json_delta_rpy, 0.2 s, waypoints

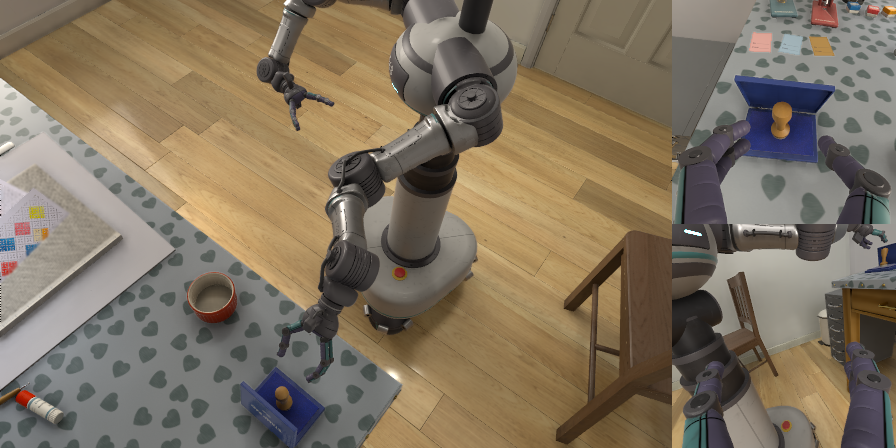R 284 -73 26, -46 88 -7, 88 45 -16, 83, tips 0 -50 96, 8 49 97, -8 49 97. L 387 538 101, 57 55 -61, 69 -72 0, 48, tips 0 30 96, 8 -29 97, -8 -29 97. Camera 375 798 844, -9 -56 -82, -99 16 0

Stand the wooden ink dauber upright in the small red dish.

{"right": {"position": {"x": 0.0, "y": 0.1, "z": -0.4}}, "left": {"position": {"x": 11.8, "y": 11.0, "z": -14.0}, "rotation": {"roll": -0.1, "pitch": -0.2, "yaw": -0.1}, "grip": 0.47, "thumb": {"thumb_x": 0.0, "thumb_y": -5.0, "thumb_z": 0.0}, "index": {"index_x": 0.0, "index_y": 5.0, "index_z": 0.0}, "middle": {"middle_x": 0.0, "middle_y": 5.0, "middle_z": 0.0}}}
